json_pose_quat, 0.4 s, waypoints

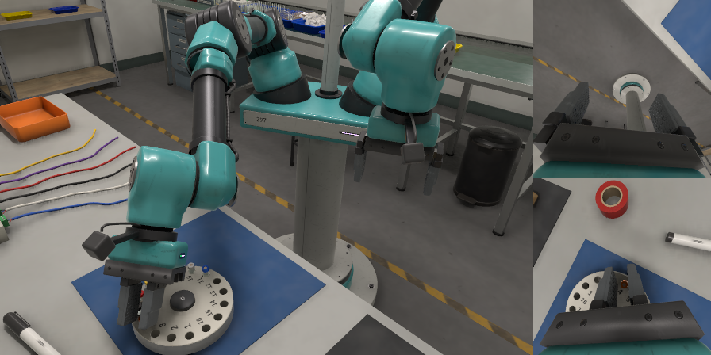R 949 -27 49, 63 11 -77, 17 -99 0, 19. L 654 257 162, 0 0 -100, 0 -100 0, 94. Camera 1232 265 500, -79 -30 -53, -36 93 0
{"right": {"position": [0.949, -0.027, 0.049], "rotation": [0.029, -0.937, -0.079, -0.338], "gripper": 0.019}, "left": {"position": [0.654, 0.257, 0.162], "rotation": [0.000, 1.000, 0.000, 0.000], "gripper": 0.094}}

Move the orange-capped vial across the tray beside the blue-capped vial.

{"right": {"position": [0.949, -0.028, 0.047], "rotation": [0.029, -0.937, -0.079, -0.339], "gripper": 0.008}}
